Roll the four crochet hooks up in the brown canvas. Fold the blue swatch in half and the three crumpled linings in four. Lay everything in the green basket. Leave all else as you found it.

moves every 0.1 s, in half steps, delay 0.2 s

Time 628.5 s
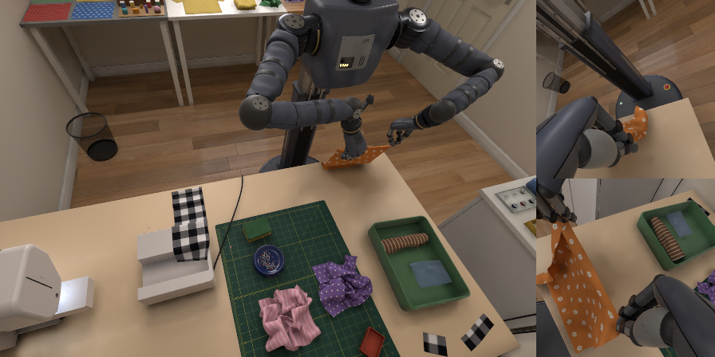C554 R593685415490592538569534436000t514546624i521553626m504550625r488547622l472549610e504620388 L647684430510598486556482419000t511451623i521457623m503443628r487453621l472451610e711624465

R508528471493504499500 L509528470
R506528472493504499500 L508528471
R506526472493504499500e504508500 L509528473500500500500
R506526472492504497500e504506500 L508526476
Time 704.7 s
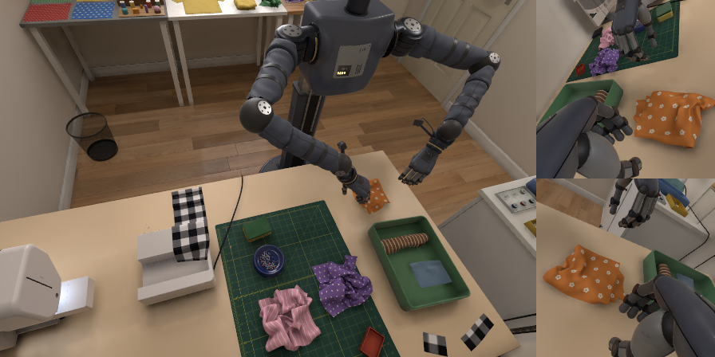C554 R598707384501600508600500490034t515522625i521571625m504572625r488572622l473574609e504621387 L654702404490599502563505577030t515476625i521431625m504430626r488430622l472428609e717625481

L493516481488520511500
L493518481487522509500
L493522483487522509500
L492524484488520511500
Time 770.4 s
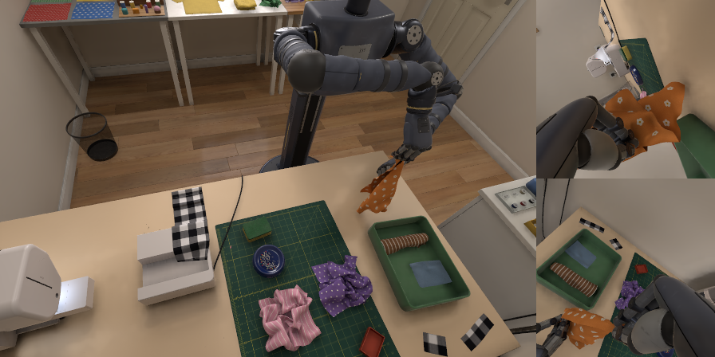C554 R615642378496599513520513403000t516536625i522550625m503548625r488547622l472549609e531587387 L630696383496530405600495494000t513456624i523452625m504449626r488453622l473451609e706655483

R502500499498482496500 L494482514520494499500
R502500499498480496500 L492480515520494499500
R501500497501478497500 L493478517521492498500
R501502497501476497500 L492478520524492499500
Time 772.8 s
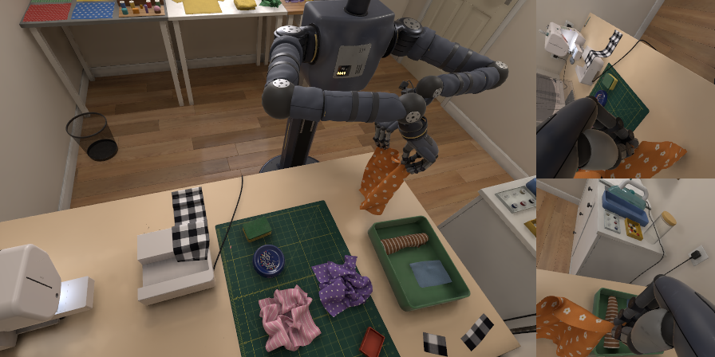C554 R621648375499600503598502483000t518537625i522550625m504546624r488547622l472549609e518606384 L617666415511597477598492517000t512455624i523452625m504448627r488453622l473451609e709621457

R506512499499476498500 L486476525515496508500
R506512499499476498500 L485476524513496507500
R506512499497478499500e511510499 L486478521513496507500
R504512500497480499500e511508499 L486480521513498507500
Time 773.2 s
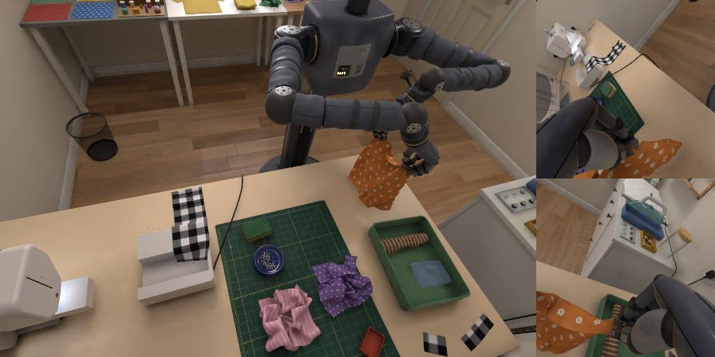C554 R622651374499600502600501501000t518537625i522550625m504546624r488547622l472549609e520610383 L614660421506599488598496519000t512455624i523452625m504448627r488453622l473451609e709619457

R504510500499482498500e511510499 L488480520512498505500
R506510499499482498500 L490482519509498504500
R504508498499484498500 L490484516509498504500
R502508499500488500500m501496498 L491486514509498504500
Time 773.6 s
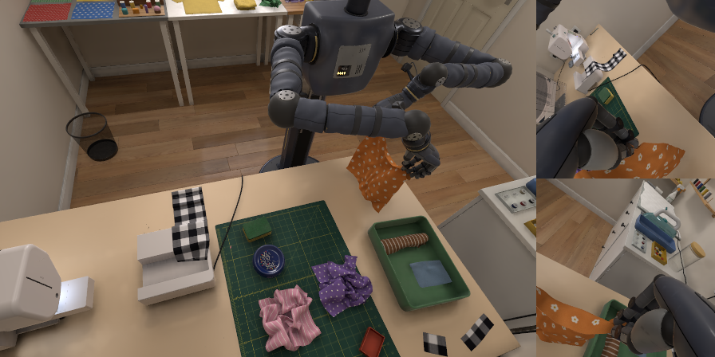C554 R623653374500600501599500514000t518537625i522550625m504544623r488547622l472549609e522611383 L611656425503600495598498520000t512455624i523452625m504448627r488453622l473451609e708618456

R502504499500492500500 L494492510
L497498504
R501500502
Rt502525488
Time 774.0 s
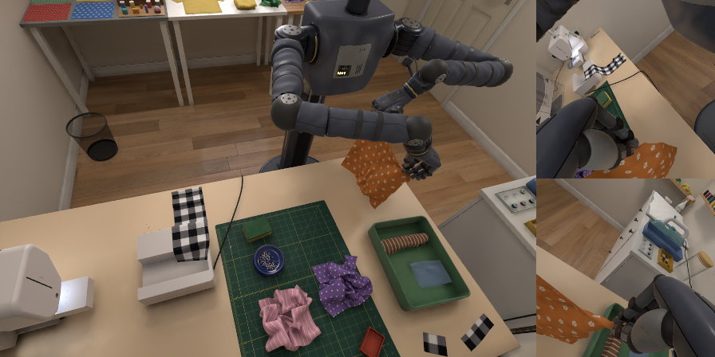C554 R624655374500600500598500522000t516543624i521548625m505544623r488547622l472549609e524613383 L610654427501600500598499521000t512455624i523452625m504448627r488453622l473451609e708617455

hold
hold
Rt501511496i498493497m499503501r500503500l500503500
Rl500504500
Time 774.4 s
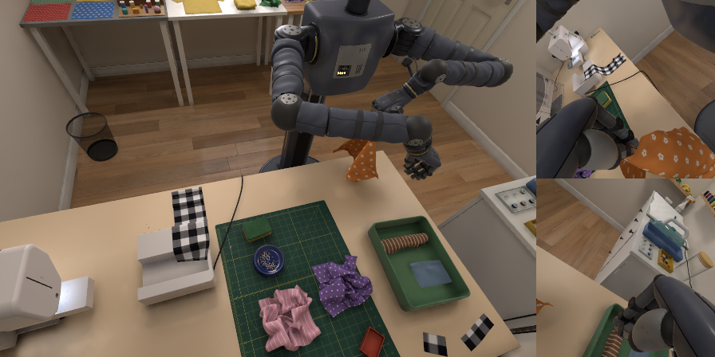C554 R624655374500600500598500522000t515544623i522549625m505543623r488547622l472549609e524613383 L610654427501600500598499521000t512455624i523452625m504448627r488453622l473451609e708617455

Rt502515494i498490496m500502500r500503500
Rt502516492i499487494m500500499
Rt501510495i500491496m500501500
Rt500502498i500494498m499503501
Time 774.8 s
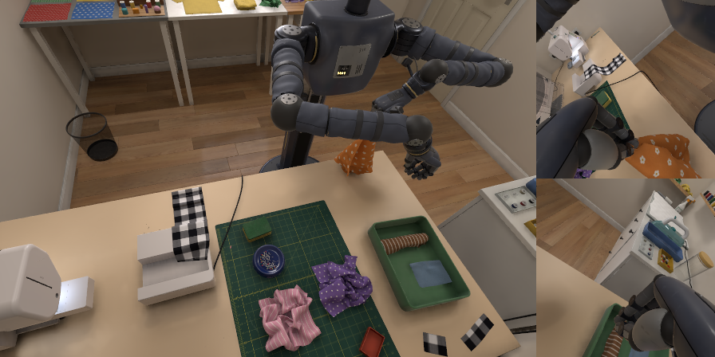C554 R624655374500600500598500522000t516545623i521553626m504546623r488551622l472552609e524613383 L610654427501600500598499521000t512455624i523452625m504448627r488453622l473451609e708617455

Rt499498500i500497499m499504502
Rt499498500
hold
hold
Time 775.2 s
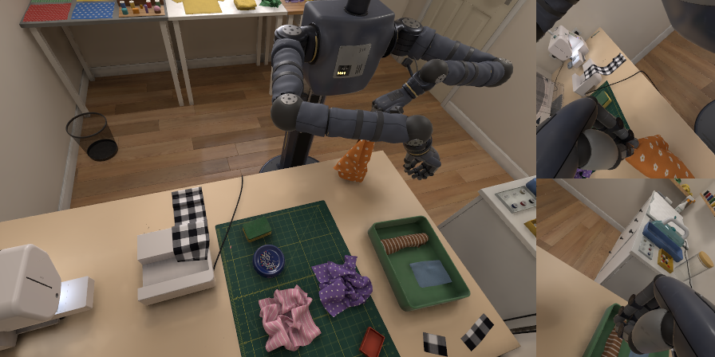C554 R624655374500600500598500522000t515542623i522552626m503549624r488551622l472553609e524613383 L610654427501600500598499521000t512455624i523452625m504448627r488453622l473451609e708617455

hold
hold
Rm501500500
hold
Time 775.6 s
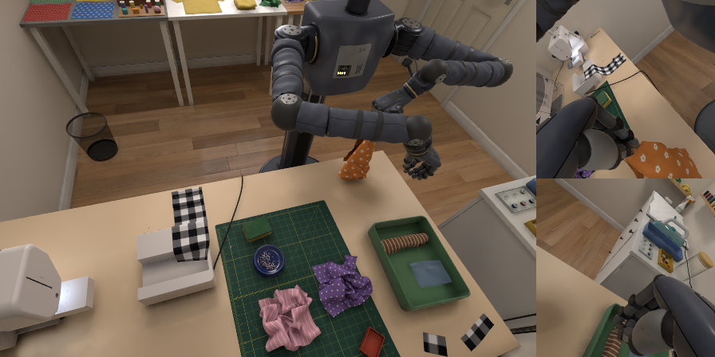C554 R624655374500600500598500522000t515541623i522551626m503550625r488551622l472553609e524613383 L610654427501600500598499521000t512455624i523452625m504448627r488453622l473451609e708617455

hold
Rt500502500m500499500
hold
hold
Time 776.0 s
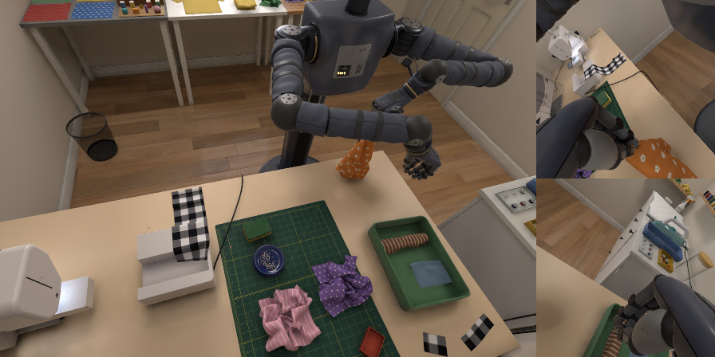C554 R624655374500600500598500522000t515541623i522551626m504550625r488551622l472553609e524613383 L610654427501600500598499521000t512455624i523452625m504448627r488453622l473451609e708617455

Ri499497499
Rt501502499
hold
hold
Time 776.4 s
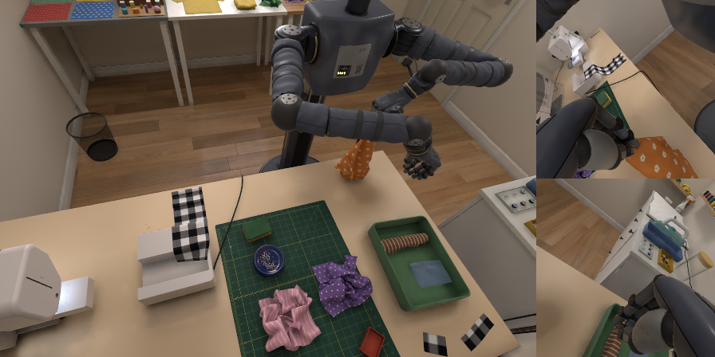C554 R624655374500600500598500522000t515541623i521551626m504549625r488551622l472553609e524613383 L610654427501600500598499521000t512455624i523452625m504448627r488453622l473451609e708617455

Rt501503500
hold
hold
hold
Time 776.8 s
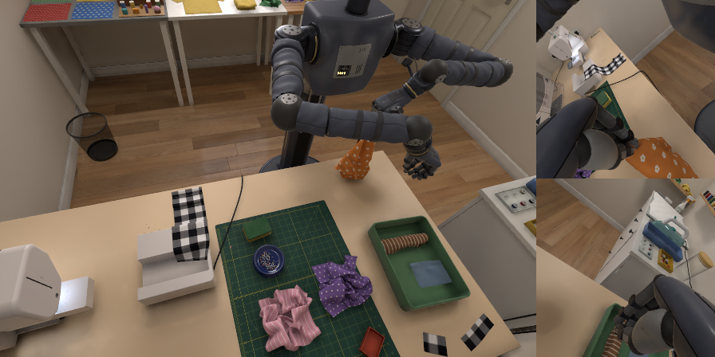C554 R624655374500600500598500522000t515541624i521551626m504549625r488551622l472553609e524613383 L610654427501600500598499521000t512455624i523452625m504448627r488453622l473451609e708617455

hold
hold
hold
hold
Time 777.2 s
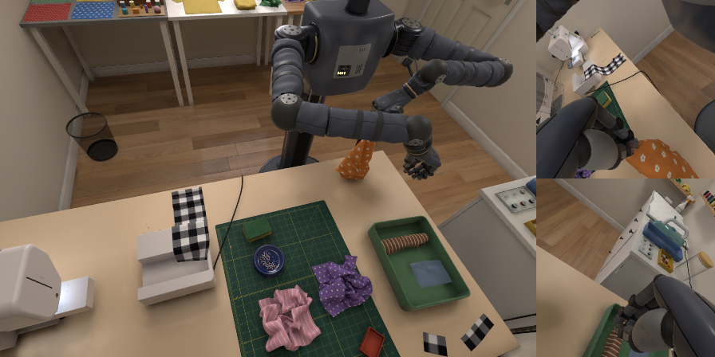C554 R624655374500600500598500522000t515542624i521551626m504549625r488551622l472553609e524613383 L610654427501600500598499521000t512455624i523452625m504448627r488453622l473451609e708617455

hold
hold
hold
Rt500502499
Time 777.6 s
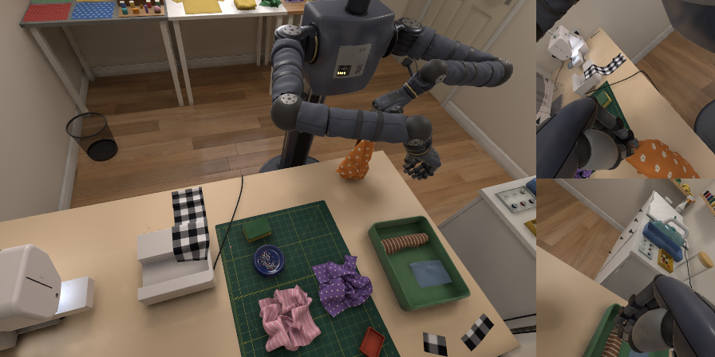C554 R624655374500600500598500522000t515542624i521551626m504549625r488551622l472553609e524613383 L610654427501600500598499521000t512455624i523452625m504448627r488453622l473451609e708617455

hold
hold
hold
hold
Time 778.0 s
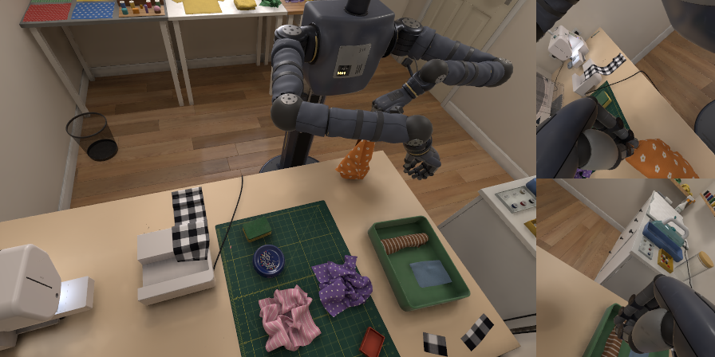C554 R624655374500600500598500522000t515541624i521551626m504549625r488551622l472553609e524613383 L610654427501600500598499521000t512455624i523452625m504448627r488453622l473451609e708617455

hold
hold
hold
hold
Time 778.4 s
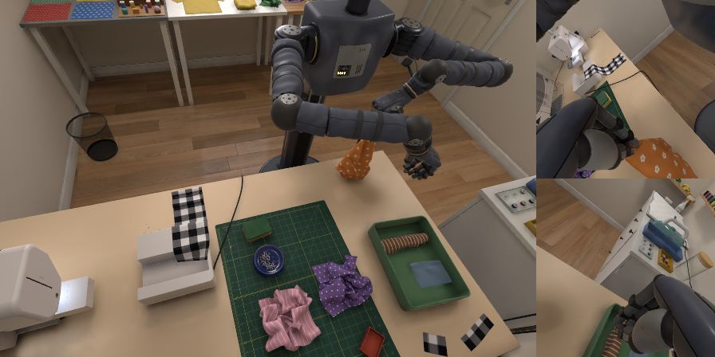C554 R624655374500600500598500522000t515541624i521551626m504549625r488551622l472553609e524613383 L610654427501600500598499521000t512455624i523452625m504448627r488453622l473451609e708617455

hold
hold
hold
hold
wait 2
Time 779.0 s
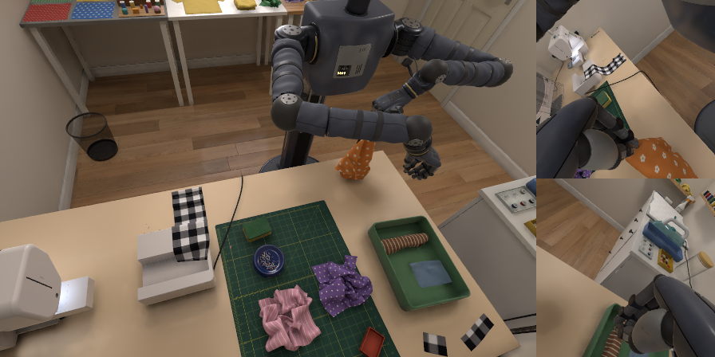C554 R624655374500600500598500522000t515541624i521551626m504549625r488551622l472553609e524613383 L610654427501600500598499521000t512455624i523452625m504448627r488453622l473451609e708617455

hold
hold
hold
hold
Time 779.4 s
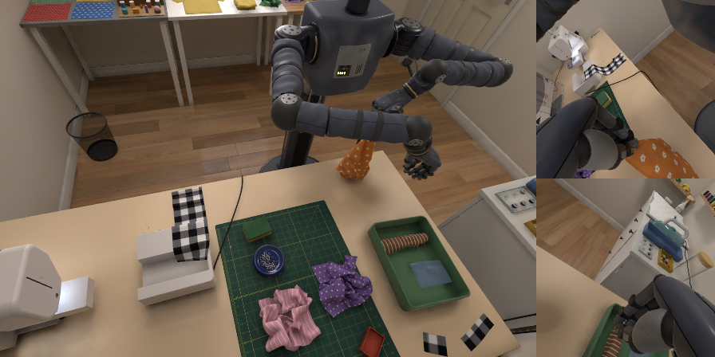C554 R624655374500600500598500522000t515541624i521551626m504549625r488551622l472553609e524613383 L610654427501600500598499521000t512455624i523452625m504448627r488453622l473451609e708617455

hold
hold
hold
hold
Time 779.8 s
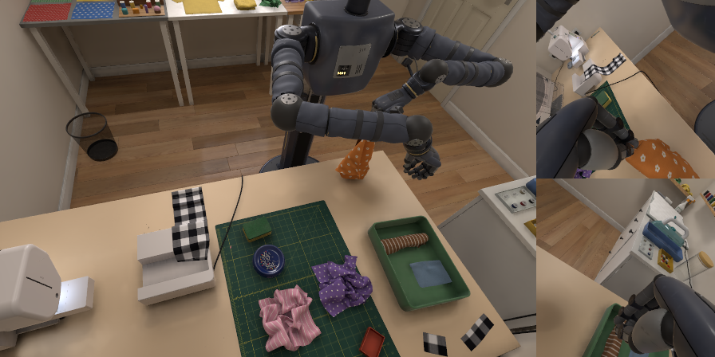C554 R624655374500600500598500522000t515541624i521551626m504549625r488551622l472553609e524613383 L610654427501600500598499521000t512455624i523452625m504448627r488453622l473451609e708617455

hold
hold
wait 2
R499500503501498502500t501500500i500499499m500502500r500502500l500502500
R499504507505494504500t501492501i500508501m500510501r500509500l499509501
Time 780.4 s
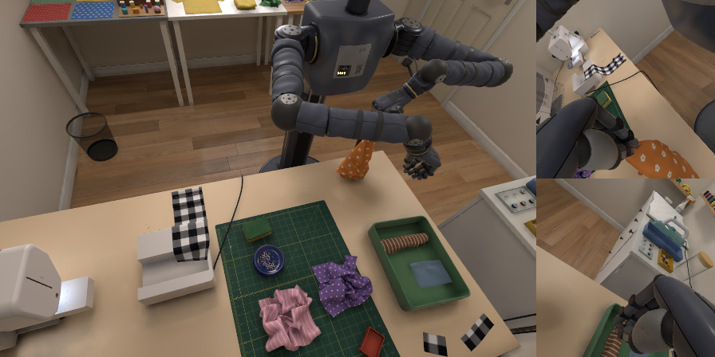C554 R624655374500600500598500522000t515541624i521551626m504549625r488551622l472553609e524613383 L610654427501600500598499521000t512455624i523452625m504448627r488453622l473451609e708617455

R500508513509490504500t500484501i501515501m500517501r500517501l500517501
R499512516513486507500t500483501i500518501m500513500r500514500l500515500
R498518522516480510500i500513499m500512499r500509499l501508499
R497524524519478510500i499506499r500506499l501506499
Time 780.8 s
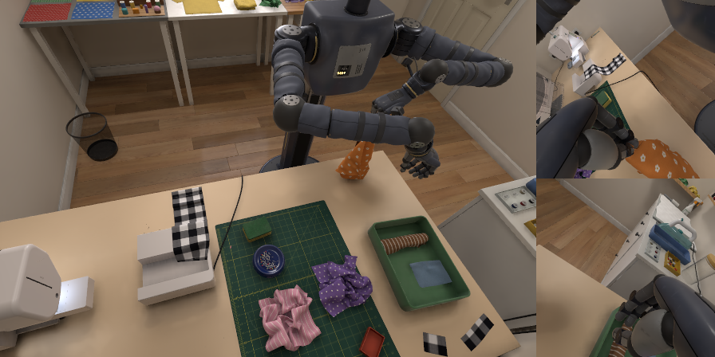C554 R624656377496600506596502529020t515528625i522564627m504564626r488565622l472567610e527615383 L610654427501600500598499521000t512455624i523452625m504448627r488453622l473451609e708617455

R498530526519478510500m500505500
R498534526519478510500l500503500
R496538527519478510500
R494540528519478510500
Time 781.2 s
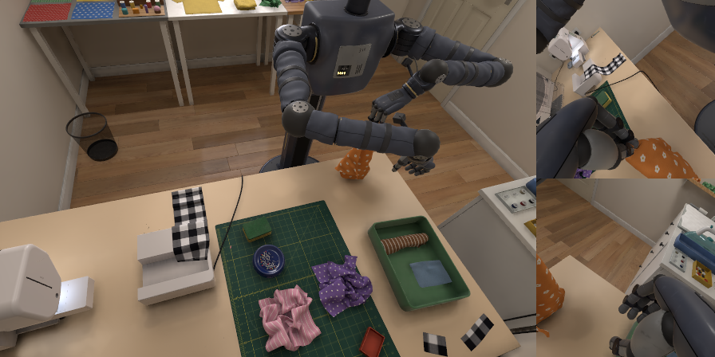C554 R623662382487597519590504544032t515523625i521570626m504570625r488571621l473573609e534620383 L610654427501600500598499521000t512455624i523452625m504448627r488453622l473451609e708617455

R494542528519478510500
R497544529519478510500e543524509
R495548530519478510500e546524510
R494550528517478511500
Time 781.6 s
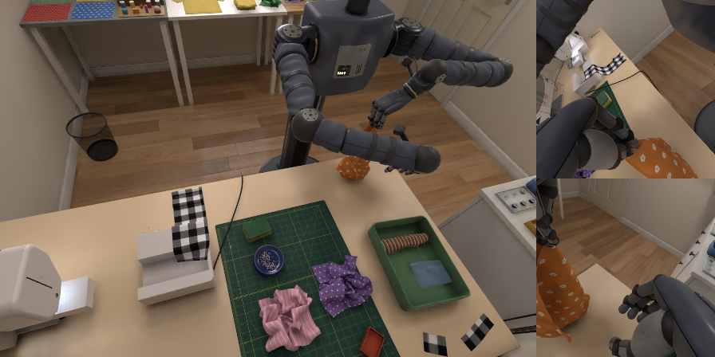C554 R621671389476592529581502559032t515523625i521570626m504570625r488571621l472573609e542626385 L610654427501600500598499521000t512455624i523452625m504448627r488453622l473451609e708617455

R492552529514482509500
R490554528510488506500
R482556525506494503500
R478556523
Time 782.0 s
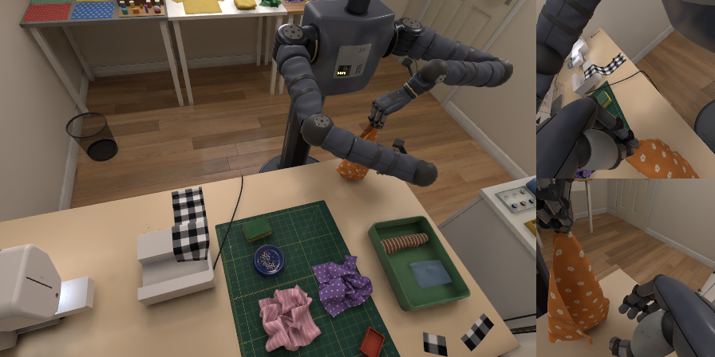C554 R620682395466587535572500569032t515523625i521570626m504570625r488571621l472573609e548633388 L610654427501600500598499521000t512455624i523452625m504448627r488453622l473451609e708617455

R478550518
R481542515e479516499
R486532512 Le504492503
R490520507
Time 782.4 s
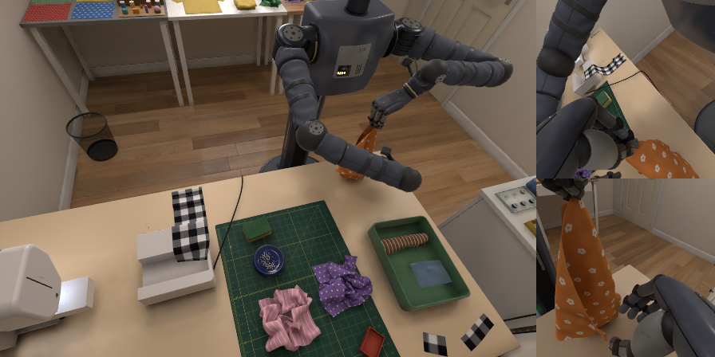C554 R615693400465586536571500570032t515523625i521570626m504570625r488571621l472573609e544639389 L610654427501600500598499521000t512455624i523452625m504448627r488453622l473451609e708617455

R496510505
hold
hold
hold
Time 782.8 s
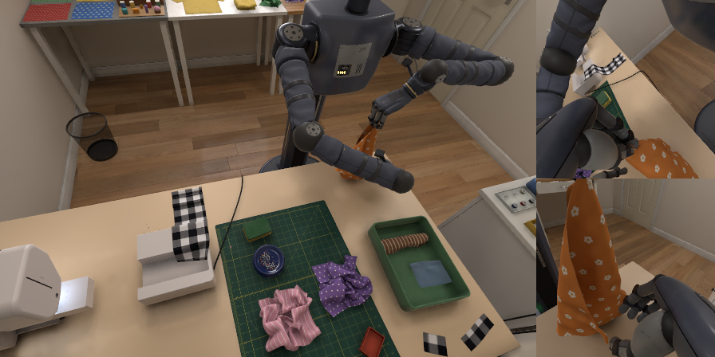C554 R614696401465586536571500570032t515523625i521570626m504570625r488571621l472573609e543640389 L610654427501600500598499521000t512455624i523452625m504448627r488453622l473451609e708616455

hold
hold
hold
hold
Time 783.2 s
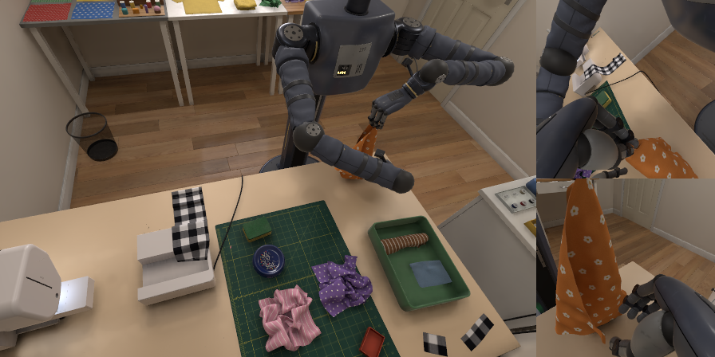C554 R614696401465586536572500570032t515523625i521570626m504570625r488571621l472573609e543640389 L610654427501600500598499521000t512455624i523452625m504448627r488453622l473451609e708616455

R497500499
R493502499
R488506502
R483508502
R481510503
R480512506
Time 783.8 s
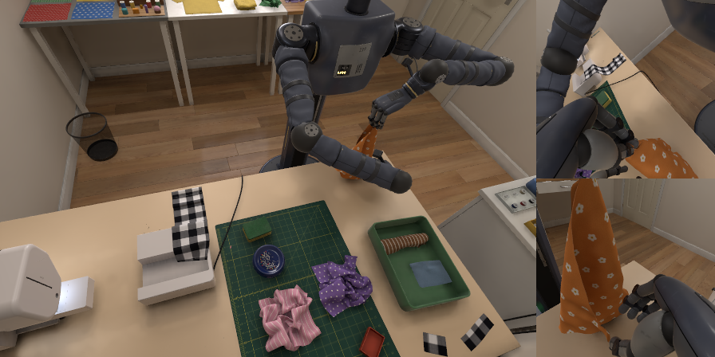C554 R612697401465586536571500570032t515523625i521570626m504570625r488571621l472573609e541640389 L610654427501600500598499521000t512455624i523452625m504448627r488453622l473451609e708616455

R480514510
R481516512
R487516514
R490514512
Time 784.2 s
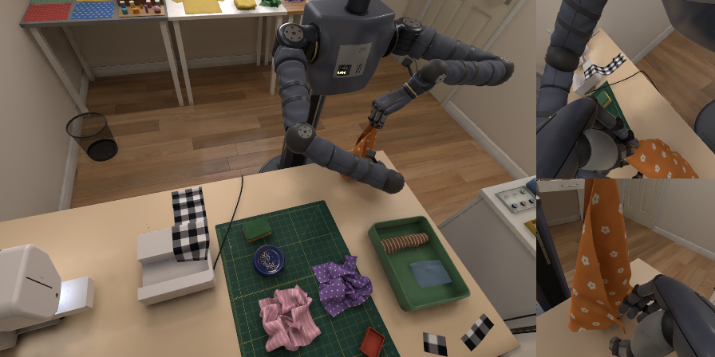C554 R608700403465587536571500570032t515523625i521570626m504570625r488571621l472573609e536642389 L610654427501600500598499521000t512455624i523452625m504448627r488453622l473451609e708616455

R493508508
R496506505
hold
hold
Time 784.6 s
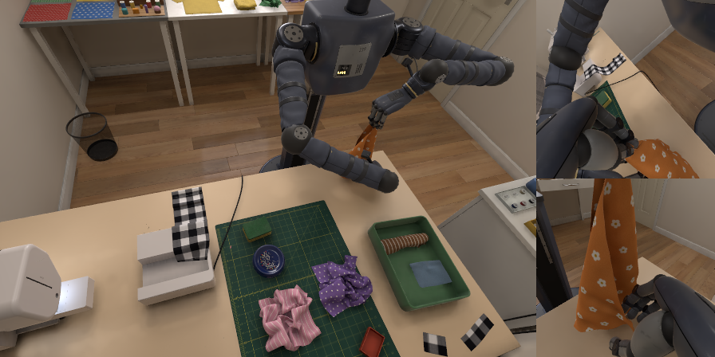C554 R606702404465587536572500570032t515523625i521570626m504570625r488571621l472573609e535643389 L610654427501600500598499521000t512455624i523452625m504448627r488453622l473451609e708616455

hold
Rt500503500i500499500m500499500l500499500
Rt500507500i500494500m500495500r500495500l500495500
Rt500507500
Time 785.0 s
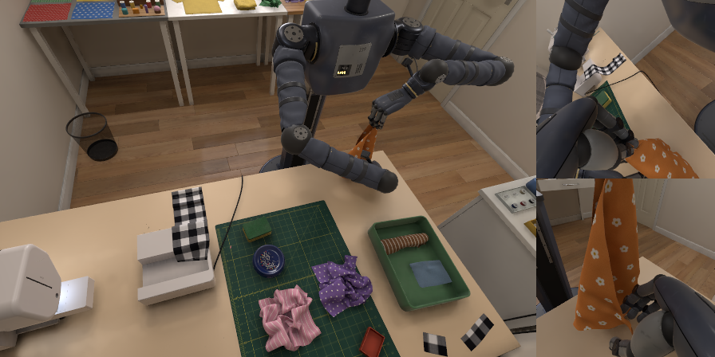C554 R606702405465586536572500570032t515523625i521570626m504570625r488571621l472573609e535644389 L610654427501600500598499521000t512455624i523452625m504448627r488453622l473451609e708616455

Rt500506500i500494500m500495500l500495500
Rt500506500i500494500m500495500r500495500l500495500
Rt500506500i500494500m500495500l500495500
R499500503t500506500i500494500m500495500r500495500l500495500
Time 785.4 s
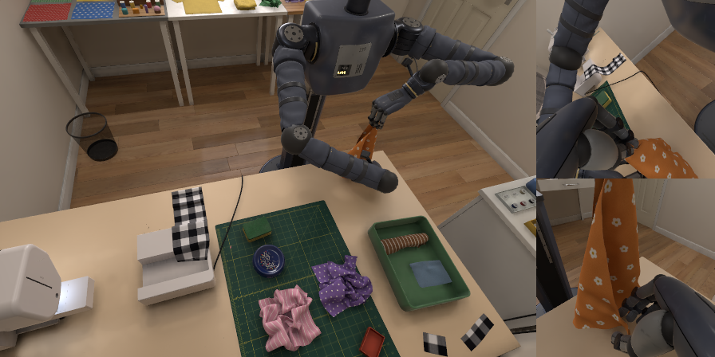C554 R606702405465586536572500570017t515531625i521563626m504564625r488565621l472566609e535644389 L610654427501600500598499521000t512455624i523452625m504448627r488453622l473451609e708616455

Rt500506500i500494500m500495500r500495500l500495500
Rt500506500i500494500m500495500r500495500l500495500
Rt500506500i500494500m500495500r500495500l500495500
Rt500507499i500493499m500495500r500495500l500495500
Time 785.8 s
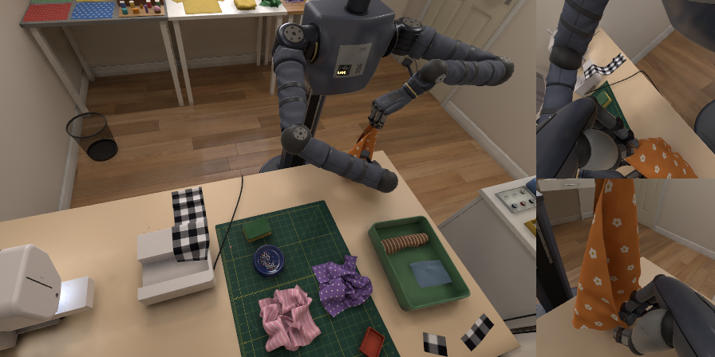C554 R606702405465587536571500570003t515538625i521555626m504558625r487559621l472560609e534644389 L610654427501600500598499521000t512455624i523452625m504448627r488453622l473451609e708616455

Rt500507499i500493498m500495500r500495500l500495500
Ri500493498m500494500r500495500l501495500
Rt500503499i500496499m500493499r500495500l501495500
Rm500492499r500495500l500495500
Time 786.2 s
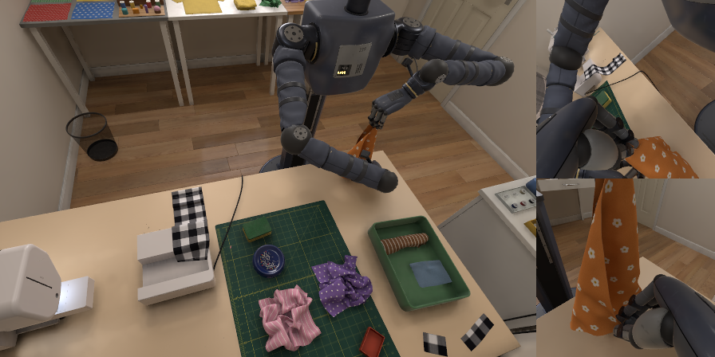C554 R606702405465586536572500570000t515540626i522553626m504554627r487553622l472554609e534644389 L610654427501600500598499521000t512455624i523452625m504448627r488453622l473451609e708616455

Rt501519494i499489496m501494497r500495500
Rt503533486i498483493m501492495l500498500
Rt504543479i497478490m501490493
hold
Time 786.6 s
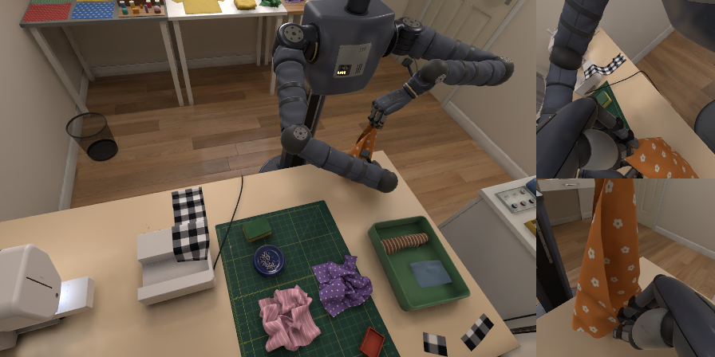C554 R606702405465586536572500570000t515539626i522552626m504553627r487547622l472549609e534644389 L610654427501600500598499521000t512455624i523452625m504448627r488453622l473451609e708616455

R500500500
hold
hold
hold
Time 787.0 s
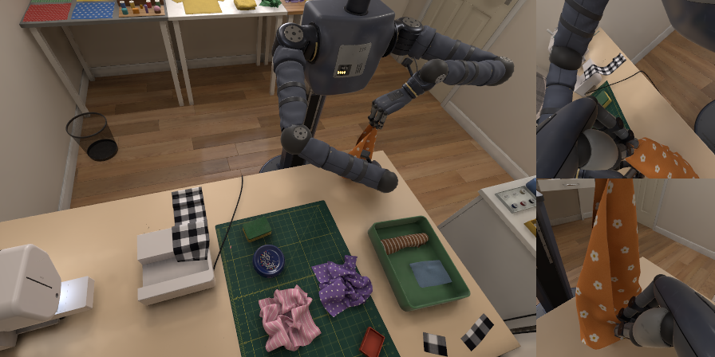C554 R606702405465587536572500570000t514540626i521552626m502554627r487547622l472549609e534644389 L610654427501600500598499521000t512455624i523452625m504448627r488453622l473451609e708616455

hold
hold
Rr501496498
hold
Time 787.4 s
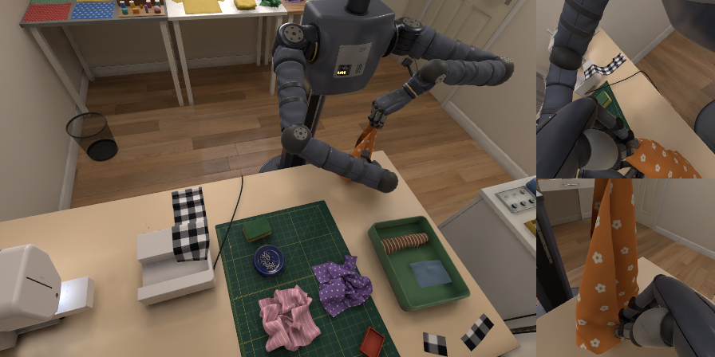C554 R606702405465586536571500570000t513539626i521551626m502553626r487547622l472549609e535644389 L610654427501600500598499521000t512455624i523452625m504448627r488453622l473451609e708616455

hold
hold
hold
hold
